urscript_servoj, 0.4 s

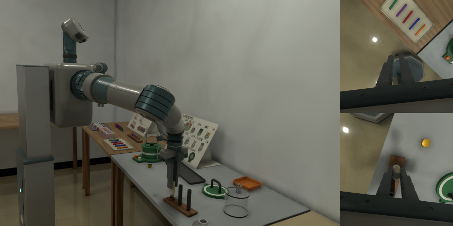R joints 60 89 -90 130 -111 67 -51, 347 -470 844, 0 1 -100, 99 10 1, 21. L joints 107 84 -94 131 100 -99 -90, 393 435 1077, 0 0 -100, 67 -74 0, 16. Torso joints 745. Base. Camera -354 -1345 1348, 60 78 -16, 80 -60 4
servoj([1.0440, 1.5570, -1.5648, 2.2698, -1.9292, 1.1748, -0.8896]) # right
rq_move(214) # right
servoj([1.8629, 1.4622, -1.6348, 2.2946, 1.7463, -1.7208, -1.5636]) # left
rq_move(223) # left
set_torso([0.745])
set_base([0.000, 0.000, 0.0000])

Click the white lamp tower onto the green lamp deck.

servoj([1.1598, 1.5185, -1.4109, 2.3704, -1.7649, 1.4037, -0.8074]) # right
rq_move(255) # right
servoj([1.8621, 1.4606, -1.6355, 2.2922, 1.7458, -1.7203, -1.5644]) # left
set_base([0.000, 0.000, 0.0002])
